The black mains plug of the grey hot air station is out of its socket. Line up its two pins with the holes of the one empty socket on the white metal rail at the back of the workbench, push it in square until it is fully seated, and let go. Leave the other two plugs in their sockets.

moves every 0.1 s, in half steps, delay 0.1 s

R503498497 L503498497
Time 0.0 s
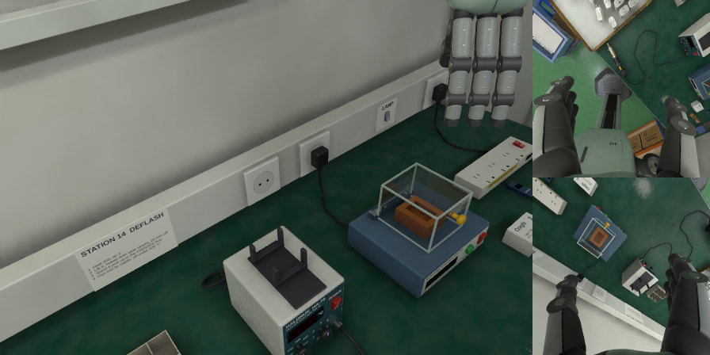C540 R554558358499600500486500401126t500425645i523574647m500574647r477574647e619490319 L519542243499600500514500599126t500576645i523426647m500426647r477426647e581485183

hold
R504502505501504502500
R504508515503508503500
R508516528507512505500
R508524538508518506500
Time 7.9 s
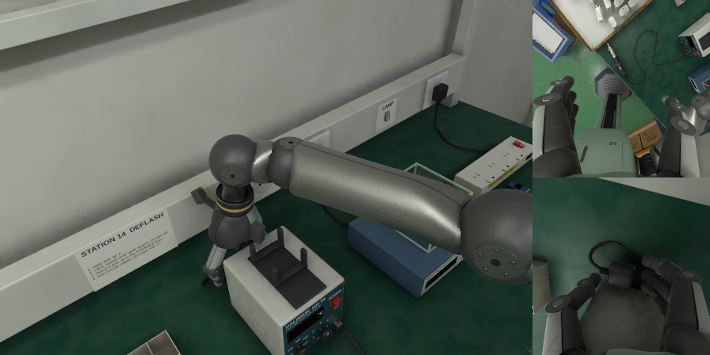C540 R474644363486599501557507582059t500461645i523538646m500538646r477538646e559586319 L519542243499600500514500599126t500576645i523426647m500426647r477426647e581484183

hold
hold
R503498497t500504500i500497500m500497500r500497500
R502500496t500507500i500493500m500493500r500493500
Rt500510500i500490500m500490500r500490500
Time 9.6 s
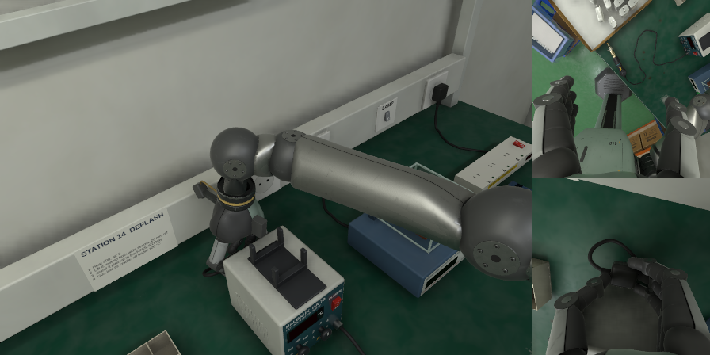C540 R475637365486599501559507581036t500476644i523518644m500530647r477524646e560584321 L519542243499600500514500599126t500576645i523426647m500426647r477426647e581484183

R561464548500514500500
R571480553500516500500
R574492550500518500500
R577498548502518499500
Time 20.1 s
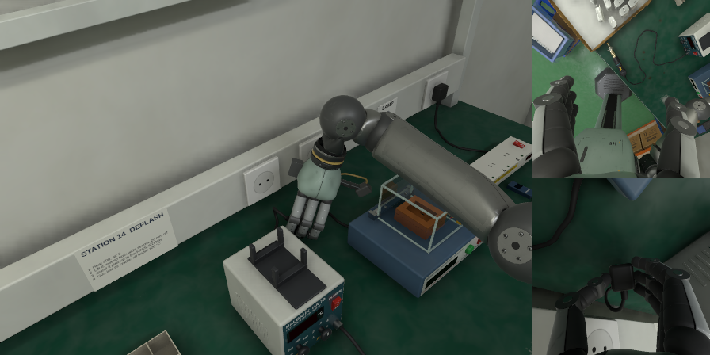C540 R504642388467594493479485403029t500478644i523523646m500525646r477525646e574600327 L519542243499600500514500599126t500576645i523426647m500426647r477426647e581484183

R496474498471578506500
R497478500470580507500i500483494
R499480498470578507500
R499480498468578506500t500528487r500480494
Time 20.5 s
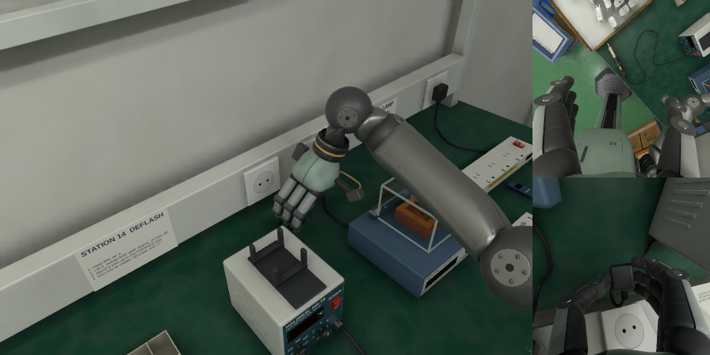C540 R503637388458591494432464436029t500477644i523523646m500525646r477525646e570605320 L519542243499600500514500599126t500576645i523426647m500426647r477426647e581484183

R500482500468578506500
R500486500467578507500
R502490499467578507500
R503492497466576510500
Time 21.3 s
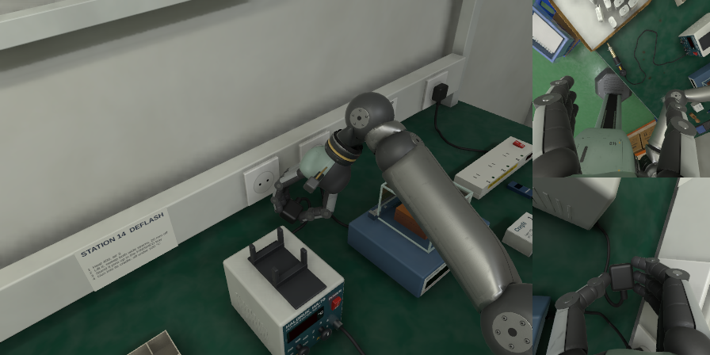C540 R502634388444582504433451556030t500477644i523523646m500524647r477524646e568615306 L519542243499600500514500599126t500576645i523426647m500426647r477426647e581484183

R506512498466574515500
R507516496464574517500t500527489i500485496m500482494
R507520496464572520500
R507524496466572521500
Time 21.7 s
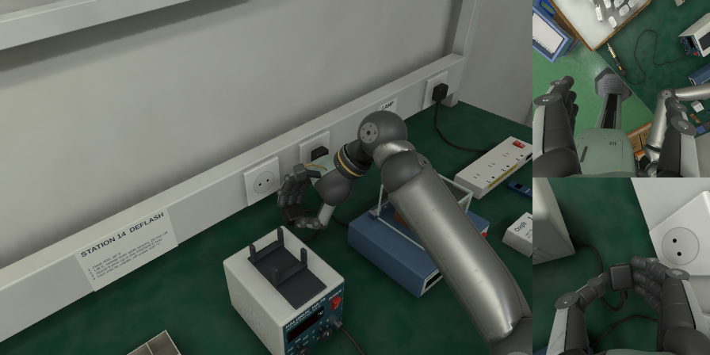C540 R503637389438577515481468593030t500477644i523523646m500524647r477524646e569621298 L519542243499600500514500599126t500576645i523426647m500426647r477426647e581484183

R507528496468568521500
R507530496472560523500t500526489i500486495r500483494
R505526496477548519500t500524489i500491497
R500518494485532513500t500523491i500492498r500483495
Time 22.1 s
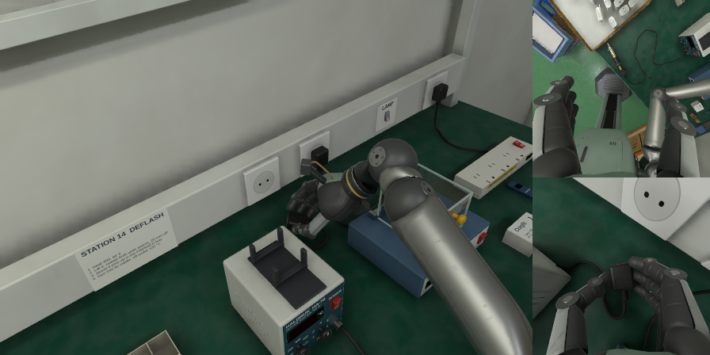C540 R504643389436571527531492595030t500477644i523520646m500525647r477525646e568623289 L519542243499600500514500599126t500576645i523426647m500426647r477426647e581484183

R499512496492518506500t500522491m500482494
hold
R499504496498500501500
hold
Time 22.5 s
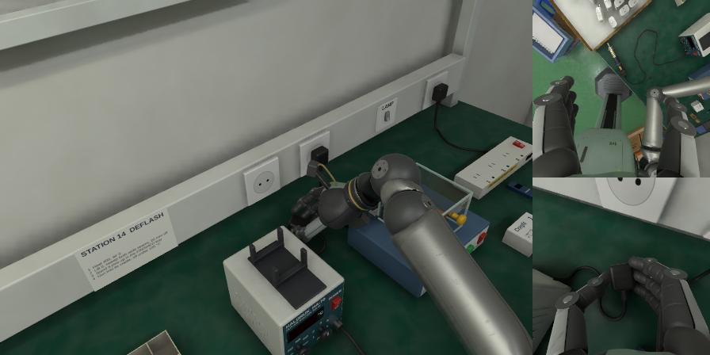C540 R505645389436570531543499590030t500477644i523520646m500525647r477525646e568623287 L519541243499600500514500599126t500576645i523426647m500426647r477426647e581484183

hold
hold
R502502496498496494500t500516494i500494498m500486495r500487496
R505500496495494488500t500506498i500498499m500495498r500496499
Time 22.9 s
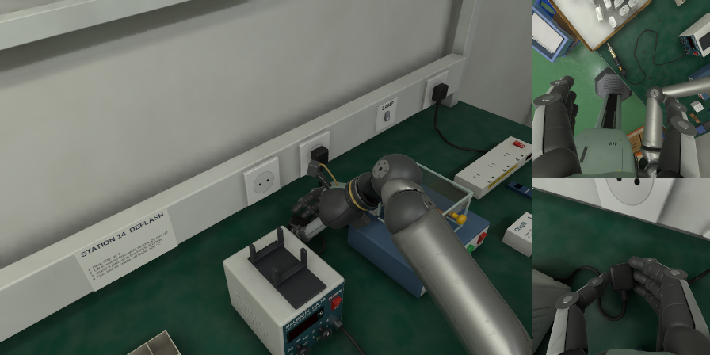C540 R505645389436570531543499590030t500477644i523520646m500525647r477525646e568623288 L519542243499600500514500599126t500576645i523426647m500426647r477426647e581485183

R503500497493496482500t500499500i500501500m500501500r500501500
R503500497489498478500r500500501
R503500497488498476500t500501500i500500501m500499500r500499500
R502502496489498475500t500501500
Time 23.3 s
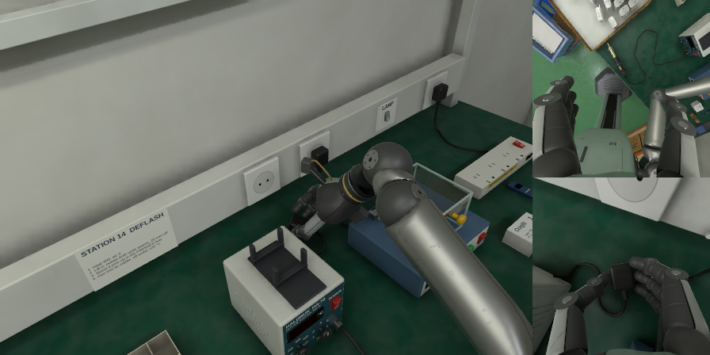C540 R505644389445580525541499591034t500476644i523520645m500527647r477527647e574625298 L519542243499600500514500599126t500576645i523426647m500426647r477426647e581484183

R500504494488496473500
R500506494487496475500r500498499
R502508493487496475500t500502500m500496499
R502510493487496475500
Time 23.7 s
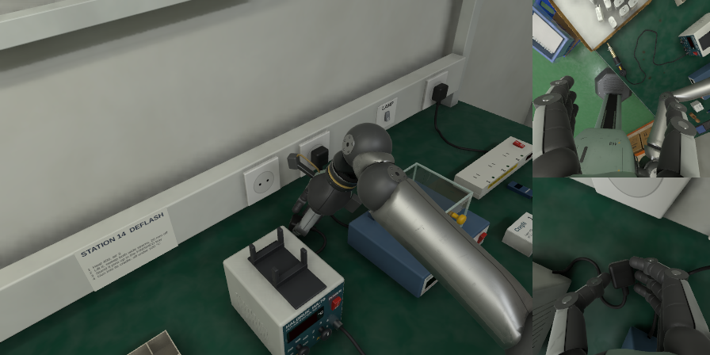C540 R506644389460589519541499591034t500476644i523521645m500528648r477525646e577620310 L519542243499600500514500599126t500576645i523426647m500426647r477426647e581484183

R502512493485496473500m500495499r500498500
R501514492485496473500t500502499
R502516490487496475500i500498501
R504518489488496479500t500502499m500494498
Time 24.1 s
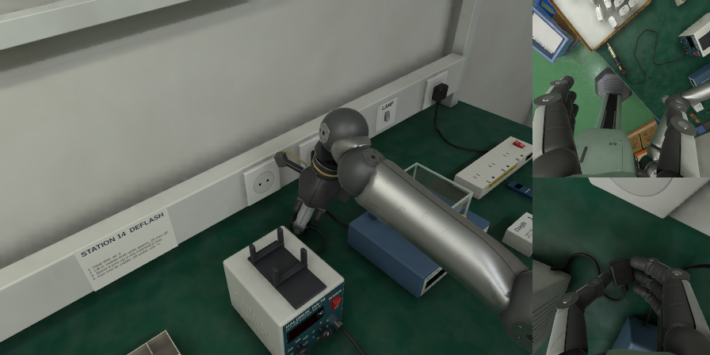C540 R506643390475596513540498592033t500477644i523522645m500528648r477524646e576613318 L519542243499600500514500599126t500576645i523426647m500426647r477426647e581484183

hold
Rt500499500i500495501m500494498
Ri500494501m500495499
Ri500493501
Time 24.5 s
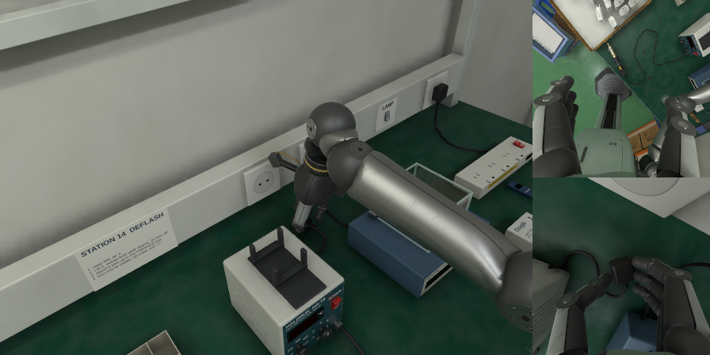C540 R506643390480597511540498592029t500478643i523524646m500525646r477523646e575611319 L519542243499600500514500599126t500576645i523426647m500426647r477426647e581485183

Ri500491501
hold
R503518487i500490500m500496500
R504508486498498501500i500489499
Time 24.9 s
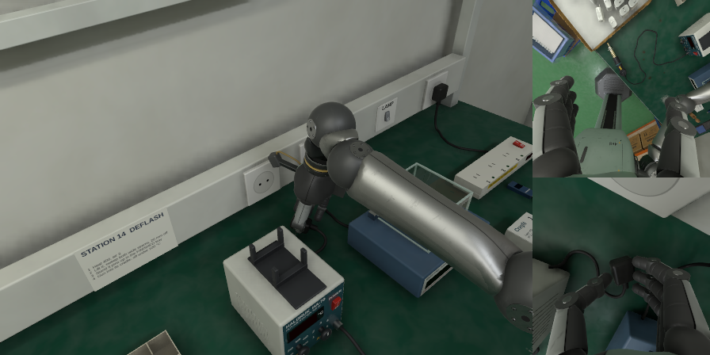C540 R506643390480597511540498592030t500477644i523524647m500525647r477523646e575611319 L519541243499600500514500599126t500576645i523426647m500426647r477426647e581485183

R503498485501500507500i500489499
R502494480502498512500
R502494477502496512500
R509496482504498517500i500497499m500500501
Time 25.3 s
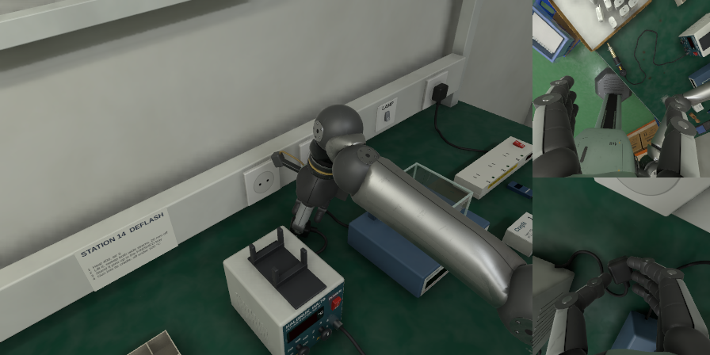C540 R506642387473595514541498591028t500477644i523516646m500523647r477523646e577617315 L519542243499600500514500599126t500576645i523426647m500426647r477426647e581485183

R517500489505498522500i500499499
R520504493506498523500i500504499m500501500
R517502496505500522500i500506500
R512494495503500513500 L502500496
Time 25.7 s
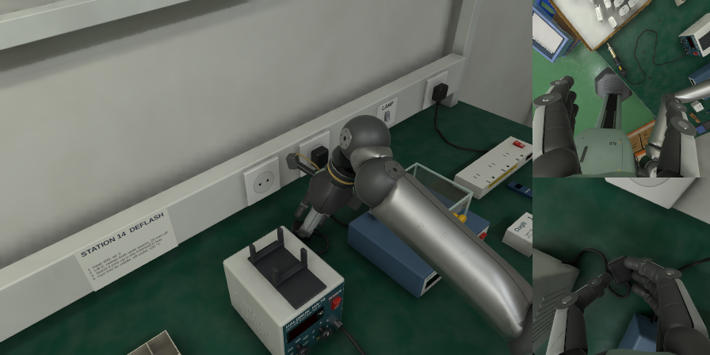C540 R509642385458589517540501592030t500477644i523515645m500524647r477523646e578624305 L519541243499600500514500599126t500576645i523426647m500426647r477426647e581484183

R506480498501500502500i500504501
R503466503498500491500i500504501
R502460509497500487500t500499501i500504501
R501464507496500485500t500498501
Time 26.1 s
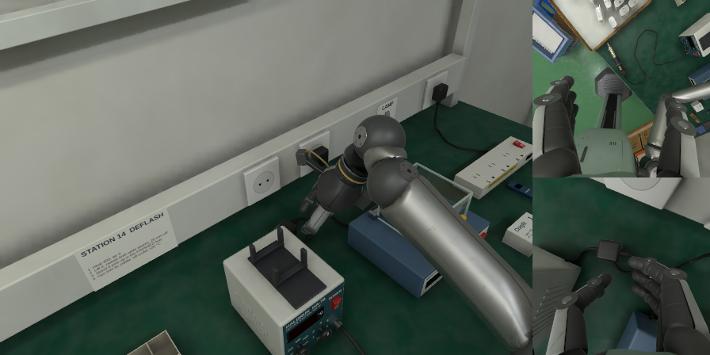C540 R509638386458589517540501592029t500477644i523520646m500524647r477523646e579622310 L519542243499600500514500599126t500576645i523426647m500426647r477426647e581484183

R503472503497500487500i500503500r500501500
R503482500498500491500
hold
hold
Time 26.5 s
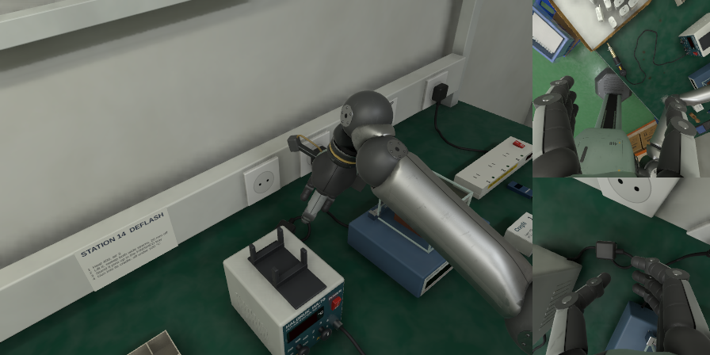C540 R510633387466593515540500592031t500475644i523524646m500524647r477524646e579619315 L519542243499600500514500599126t500576645i523426647m500426647r477426647e581484183

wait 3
R502498499
hold
R502498499
hold
hold
R493496501499500493500t500495500i500504500m500504499r500504500
R485494504500500484500t500492500i500507500m500507499r500507500
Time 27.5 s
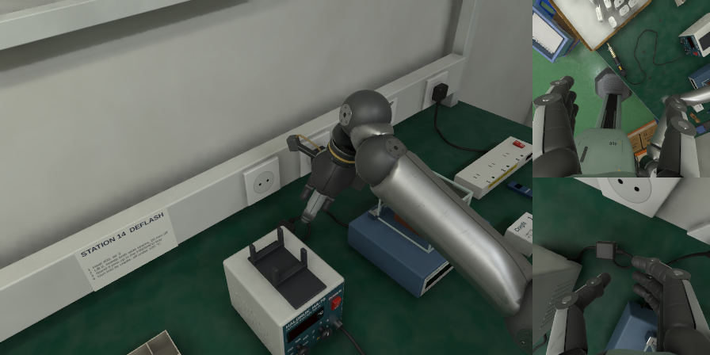C540 R510634387466593515540500592031t500475644i523524646m500524647r477524646e579617316 L519542243499600500514500599126t500576645i523426647m500426647r477426647e581484183

R481494508502500477500t500489500i500510500m500510499r500510500
R474496509503500476500t500488500i500512500m500512500r500511500
R470496507503500476500t500490500r500509500
R468498506505500475500
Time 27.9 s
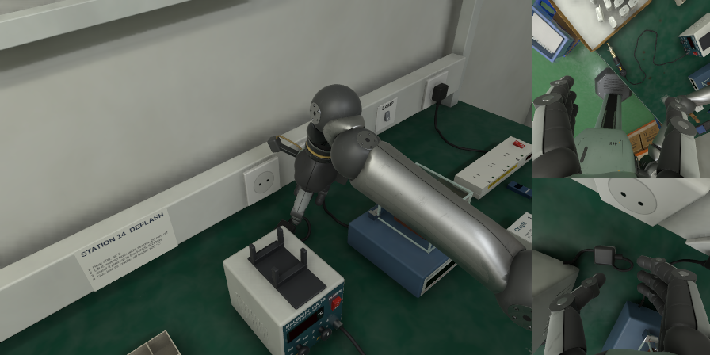C540 R505633389483597516540492591052t500465645i523535646m500535646r477535646e574607322 L519542243499600500514500599126t500576645i523426647m500426647r477426647e581484183

R467500499508500475500
R467502489509500479500
R472502479510498484500
R480504473510498487500
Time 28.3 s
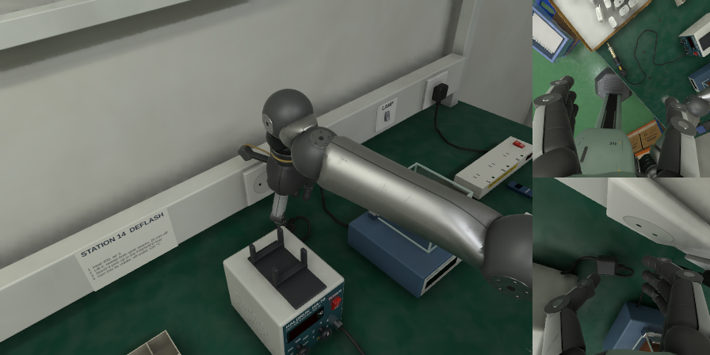C540 R497634389500598522537479591060t500460645i523538646m500538646r477538646e567596323 L519542243499600500514500599126t500576645i523426647m500426647r477426647e581484183

R487516475508498491500 L503498497
R493528482506498495500
R499532493503500497500
R502530499
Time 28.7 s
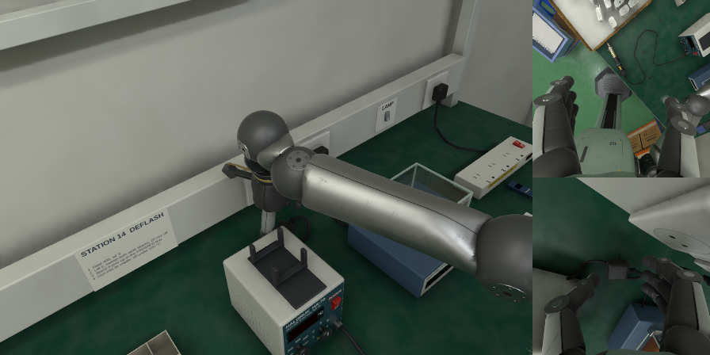C540 R495639385506596527534472590061t500460645i523538646m500538646r477538646e566597321 L519542243499600500514500599126t500576645i523426647m500426647r477426647e581484183

R503520500
R503512497
R503504497
hold
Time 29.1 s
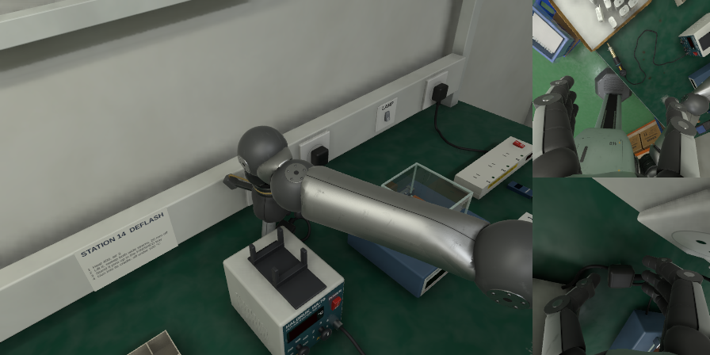C540 R495644385507596527535472590061t500460645i523538646m500538646r477538646e565598320 L519542243499600500514500599126t500576645i523426647m500426647r477426647e581484183

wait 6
R503496497
Re504502505
hold
Re508502506
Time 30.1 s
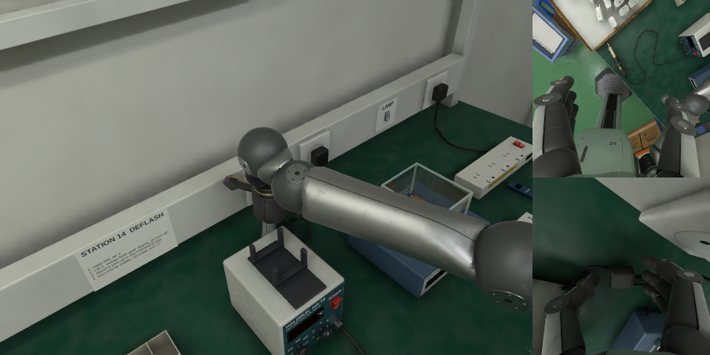C540 R495644386507596528534472590061t500460645i523538646m500538646r477538646e566599321 L519542243499600500514500599126t500576645i523426647m500426647r477426647e581485183

R503496497
hold
Re504494507
R503496497500498503500t500504500i500497500m500497500r500497500
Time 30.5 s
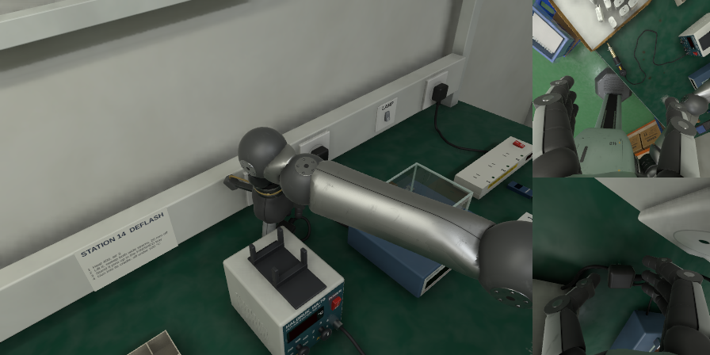C540 R495644385507596527534472590061t500460645i523538646m500538646r477538646e568599322 L519542243499600500514500599126t500576645i523426647m500426647r477426647e581484183

R507496502500498506500t500507500i500493500m500493500r500493500
R506498500500498506500t500510500i500490500m500490500r500490500
R504498499t500512500i500488500m500488500r500488500
Rt500508500i500493500m500493500r500493500
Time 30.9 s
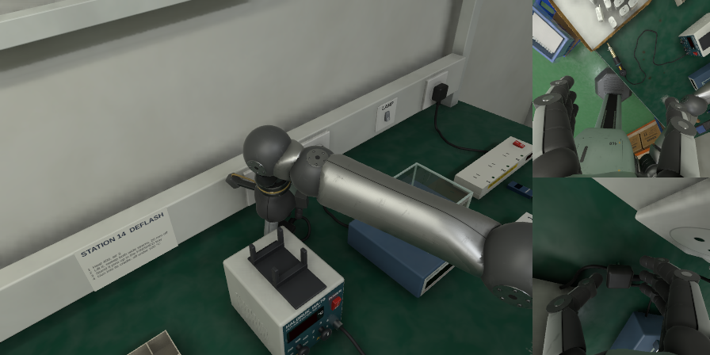C540 R495644386504596527534473590048t500466645i523532646m500531646r477532646e570601322 L519542243499600500514500599126t500576645i523426647m500426647r477426647e581484183

Rt500510498i500495499m500495499r500495499
Rt500523492i500490497m500489497r500490497
Rt500535484i500483495m500480494r500482495
Rt500535482i500483494m500476492r500482494
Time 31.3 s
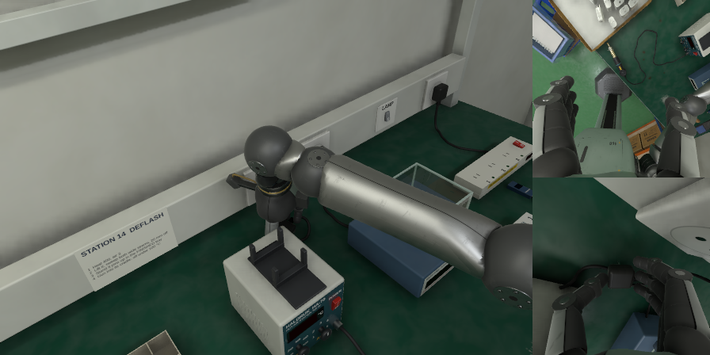C540 R495644386503596527534473590036t500475644i523522645m500529646r477524645e570601322 L519542243499600500514500599126t500576645i523426647m500426647r477426647e581484183

Rt500533484i500487496m500472491r500480494
R503492500501504504500t500528487i500494499
R504488502503514513500t500525489i500500501m500472491r500480494
R505482506506526523500t500523491i500503502m500473492r500482495
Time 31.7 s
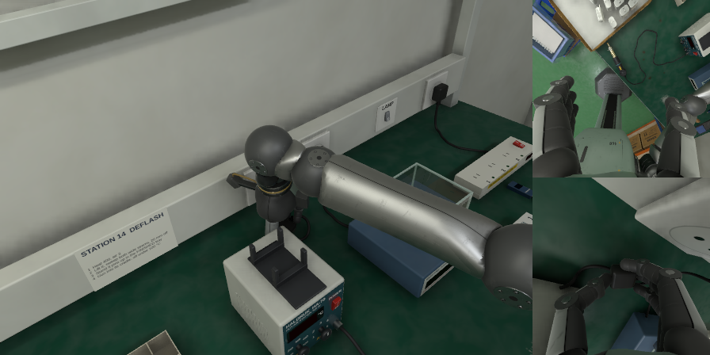C540 R495643386502596528537474589035t500478643i523507641m500531647r477525646e571603322 L519542243499600500514500599126t500576645i523426647m500426647r477426647e581484183

R505476506508538535500t500521492i500504502m500475493r500483495
R505470506507550546500t500520493m500476493r500484496
R505470503508556556500t500519494i500503501m500477494r500485496
R507472499506558563500t500518494m500478494r500486496
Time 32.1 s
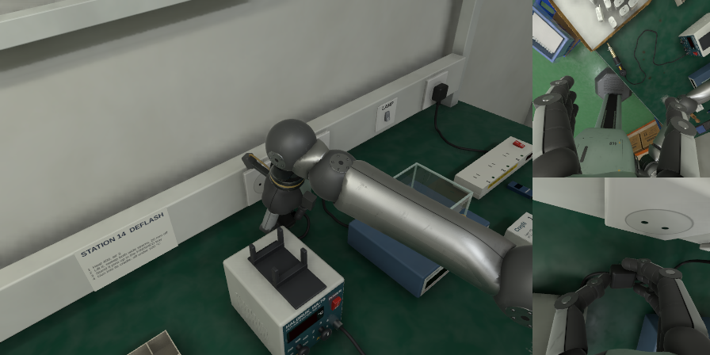C540 R495638388483592534569486571035t500477643i523511643m500530647r477525646e578615319 L519542243499600500514500599126t500576645i523426647m500426647r477426647e581484183

R508476494506556566500t500517494i500503501m500479495r500487497
R508478491504552567500t500517494m500481495r500489497e537566445
R508482488502548571500t500516495i500503501e530564427
R510484487502546574500t500515495m500482495
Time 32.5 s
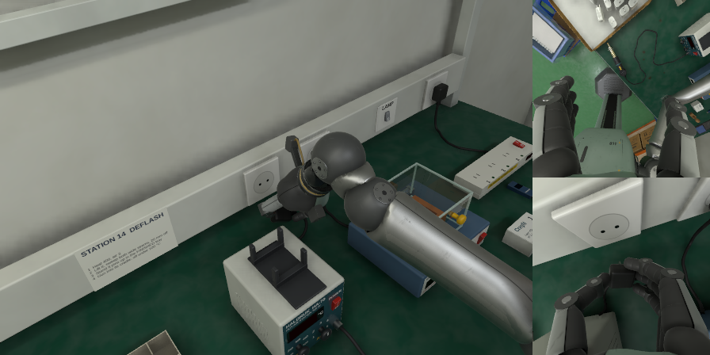C540 R496633387456575549589528537035t500476644i523514643m500529647r477524646e586630306 L519542243499600500514500599126t500576645i523426647m500426647r477426647e581485183

R510486487501542575500r500490497
R512490487500540578500t500515495e491536364
R515492487499536579500e497524375
R515492490496528576500e498512398
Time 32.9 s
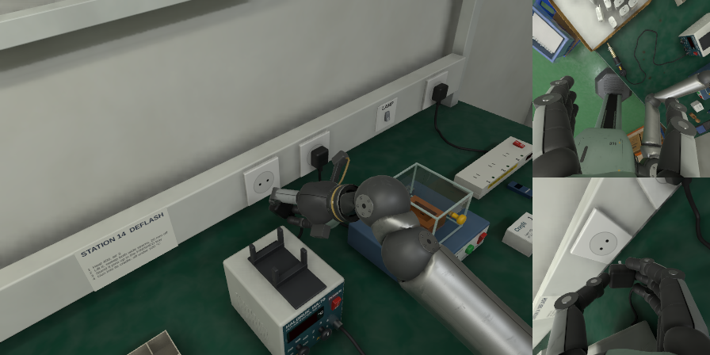C540 R499629386439545565566574511035t500475644i523515644m500528647r477524646e586638279 L519542243499600500514500599126t500576645i523426647m500426647r477426647e581485183

R512492493495522569500e495502423
R508494494498516557500e497498447
R502492496499510540500e498498473
R502494496499506524500
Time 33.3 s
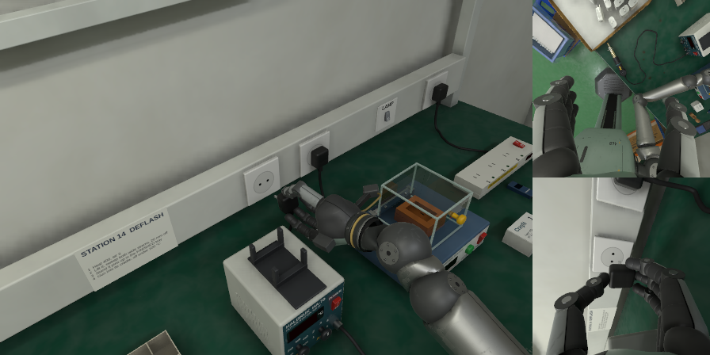C540 R502627386435517574526596501035t500475644i523515644m500528647r477524646e586638267 L519542243499600500514500599126t500576645i523426647m500426647r477426647e581485183

hold
R500496497
hold
hold
hold
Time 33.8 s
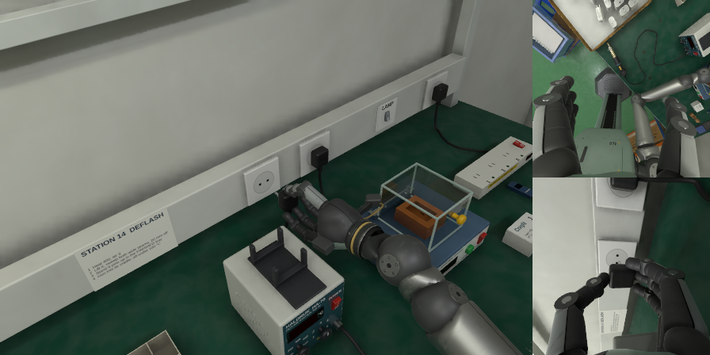C540 R502627385435513575520598501035t500475644i523515644m500528647r477524646e586638266 L519542243499600500514500599126t500576645i523426647m500426647r477426647e581485183

hold
hold
R499496498
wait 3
R495498504500496500500
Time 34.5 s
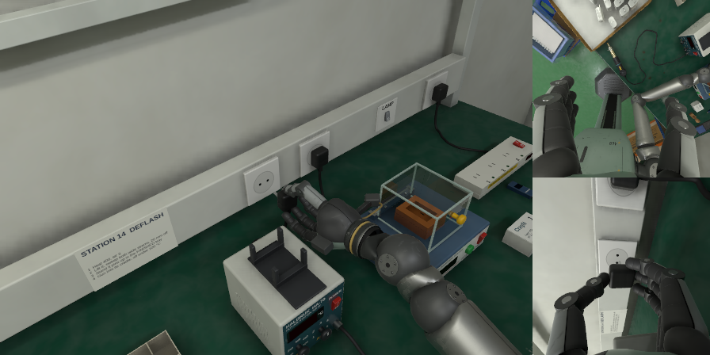C540 R502627386435513575520598501035t500475644i523515644m500528647r477524646e586638266 L519542243499600500514500599126t500576645i523426647m500426647r477426647e581485183

R489496509499494498500
R486496514496494498500
R483496517496494498500
R484496518499494498500
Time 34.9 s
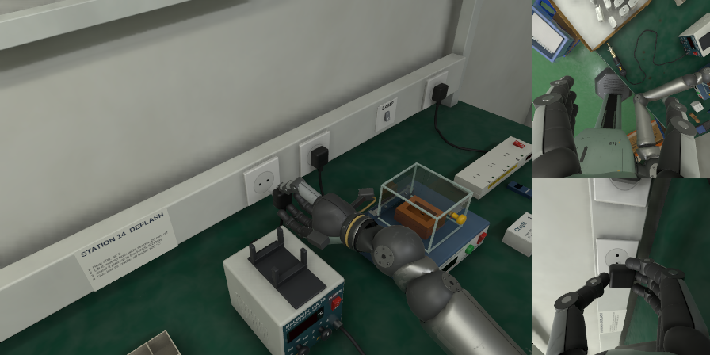C540 R498627389432515572522598500035t500475644i523515644m500528647r477524646e584638271 L519542243499600500514500599126t500576645i523426647m500426647r477426647e581485183

R486496517
R488496513
R491494508
hold
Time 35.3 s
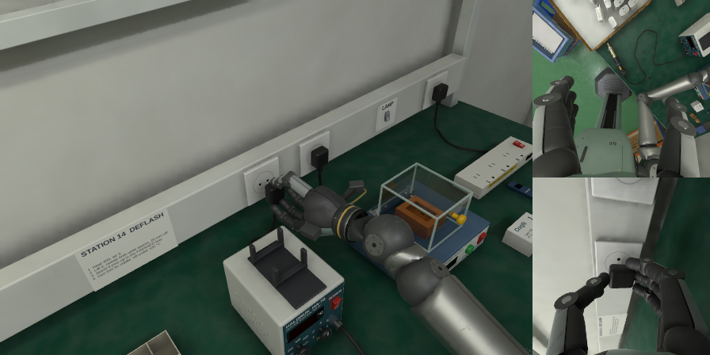C540 R495627392431516571522597500035t500475644i523515644m500528647r477524646e583636275 L519542243499600500514500599126t500576645i523426647m500426647r477426647e581485183

R502496499
hold
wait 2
R502496499499500498500
R502496499499500496500
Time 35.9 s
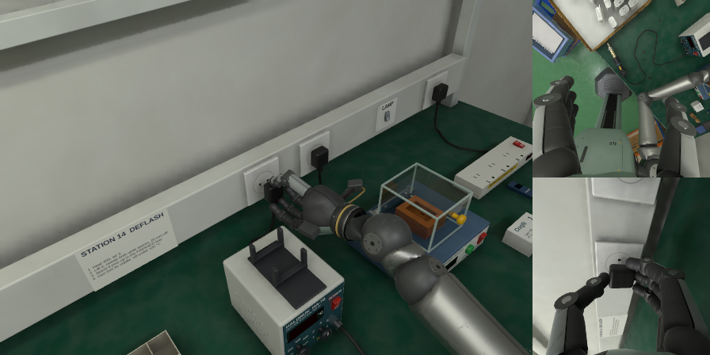C540 R495627393431516571523597500035t500475644i523515644m500528647r477524646e582636276 L519542243499600500514500599126t500576645i523426647m500426647r477426647e581485183

R502496499
R500498500
R500496503
R498496504
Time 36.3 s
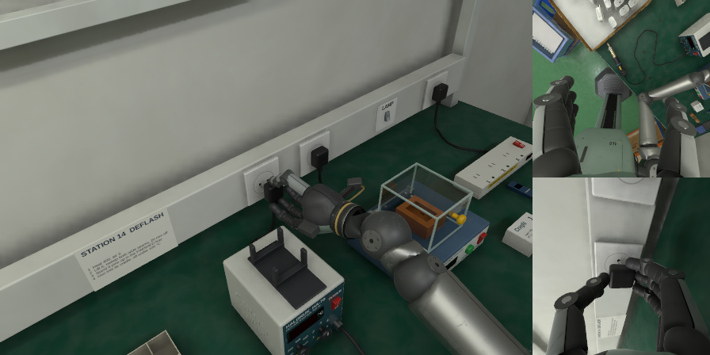C540 R495627393432517571525597500035t500475644i523515644m500528647r477524646e582636276 L519542243499600500514500599126t500576645i523426647m500426647r477426647e581485183

R495496507
R494496508
R494498508
R494498508
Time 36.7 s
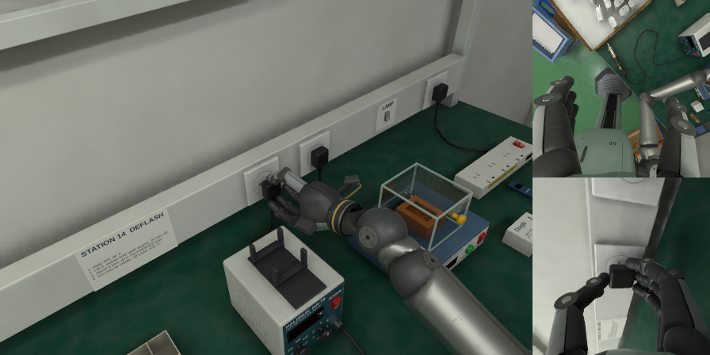C540 R494627395432517571525597500035t500475644i523515644m500528647r477524646e581635278 L519542243499600500514500599126t500576645i523426647m500426647r477426647e581485183

R494498508
hold
hold
hold
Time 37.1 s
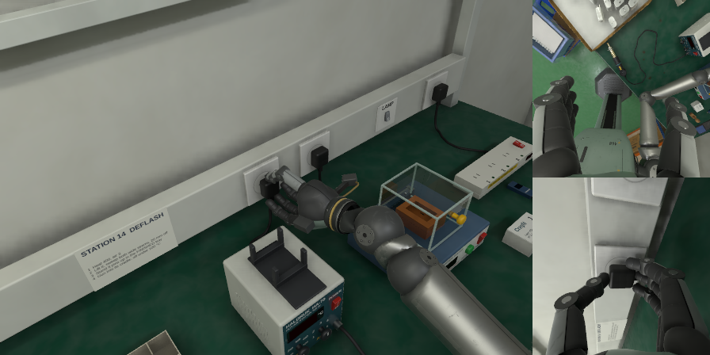C540 R493627396432517571525597500035t500475644i523515644m500528647r477524646e581635279 L519542243499600500514500599126t500576645i523426647m500426647r477426647e581485183

R495498504
R492498509
R491498511
R488498513
R486500517r500488497
